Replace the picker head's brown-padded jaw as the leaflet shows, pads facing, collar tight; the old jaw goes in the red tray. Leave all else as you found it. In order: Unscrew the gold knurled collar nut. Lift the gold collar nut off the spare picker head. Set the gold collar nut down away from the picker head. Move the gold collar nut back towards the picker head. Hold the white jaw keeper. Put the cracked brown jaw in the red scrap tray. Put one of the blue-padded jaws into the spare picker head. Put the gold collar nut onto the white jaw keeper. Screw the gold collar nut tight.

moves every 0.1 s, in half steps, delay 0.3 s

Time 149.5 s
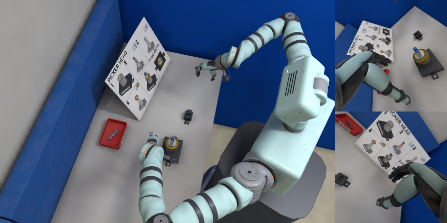C562 R546792455500600500409500541054t513506604i518572605m504572606e629740488 L490794367500600500507500400081t513511603i518412605m504410605e498719276

hold
hold
hold
hold
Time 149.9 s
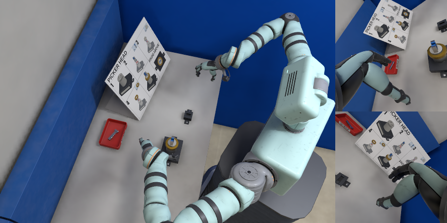C562 R546792455500600500409500541054t513506604i518572605m504572606e629740488 L484792361500600501543500410081t513511603i518412605m504410605e501719272

hold
hold
hold
hold
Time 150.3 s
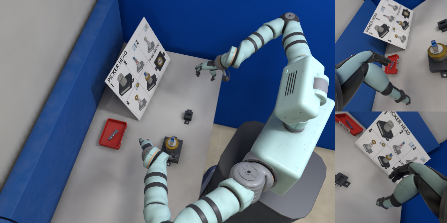C562 R546792455500600500409500541054t513506604i518572605m504572606e629740488 L484792361500600500543500410081t513511603i518412605m504410605e501719272

hold
hold
hold
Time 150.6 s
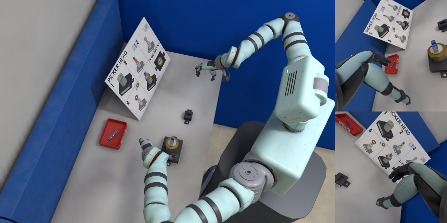C562 R546792455500600500409500541054t513506604i518572605m504572606e629740488 L484792361500600500543500410081t513511603i518412605m504410605e501719272

hold
hold
hold
hold
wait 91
done
